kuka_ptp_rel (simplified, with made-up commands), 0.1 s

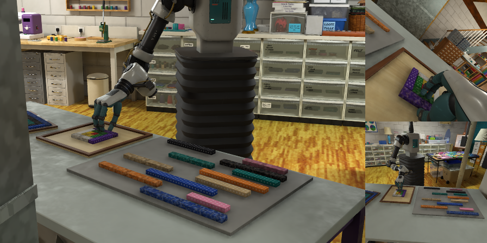R joints -13 28 108 -21 -65 66, 391 -458 869, 18 -21 -96, 64 -71 28, 26, tips 14 26 124, 24 67 125, 6 67 125, -10 41 62, -22 40 55. Torso joints 399. Base. Camera 1923 -396 1316, -95 13 -27, 13 99 0

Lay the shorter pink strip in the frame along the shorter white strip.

PTP_REL {A1 0.43, A2 0.45, A3 0.69, A4 0.67, A5 -0.98, A6 -0.43}
GRIP(26.1)
SET_little({little_x 0.0, little_y 0.0, little_z 1.0})
